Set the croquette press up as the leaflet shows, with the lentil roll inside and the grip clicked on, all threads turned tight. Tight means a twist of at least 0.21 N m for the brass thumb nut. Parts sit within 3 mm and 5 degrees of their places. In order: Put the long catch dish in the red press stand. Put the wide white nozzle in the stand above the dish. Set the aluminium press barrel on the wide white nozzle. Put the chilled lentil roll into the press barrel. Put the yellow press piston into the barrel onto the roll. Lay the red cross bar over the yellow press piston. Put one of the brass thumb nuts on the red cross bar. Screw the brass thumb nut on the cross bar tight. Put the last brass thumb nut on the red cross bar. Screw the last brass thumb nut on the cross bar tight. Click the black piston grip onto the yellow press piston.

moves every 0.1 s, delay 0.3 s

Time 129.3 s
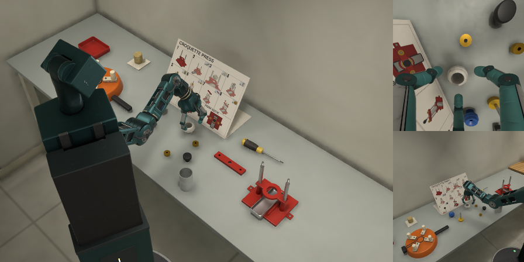C546 R487862606500600500400500495068t500457653i537521653m463521653e438816549

R499500502501499500500
hold
hold
R500508500
R500517499
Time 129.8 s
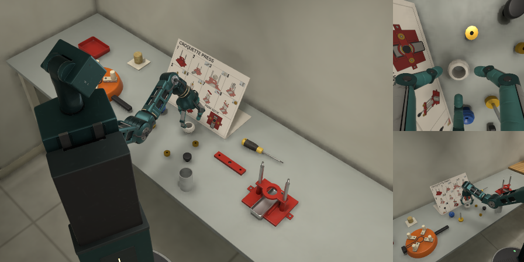C546 R486862610500600500401500487068t500457653i537521653m463521653e438816550

R500521499
R500519500
R500516500
R500513500
R500508500
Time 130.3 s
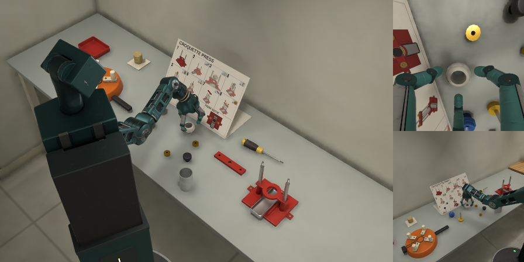C546 R486869610500600500401500487068t500457653i537521653m463521653e437817549

hold
hold
Rt500504500i497498500m503499500
Rt500506500i495497500m504497500
Rt500506500
Rt500506500i495497500m505497500
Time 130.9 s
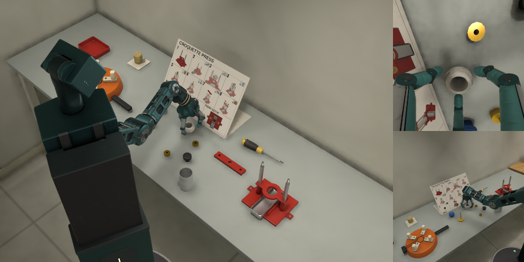C546 R486874610500600500401500487068t500457653i537521653m463521653e437817549

Rt500506500i495497500m505497500
Rt500506500i495497500
Rt500501500i498499500m505497500
Rt500506498i492496497m507496498
Rt500512496i485491494m514492495
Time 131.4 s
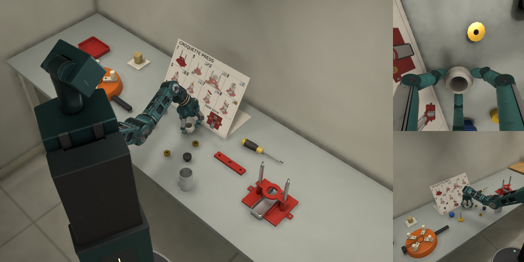C546 R486874610500600500401500487055t500465653i531518653m468518653e437817549

Rt500518493i479488491m520489491
Rt500517494
hold
Rt500516494
hold
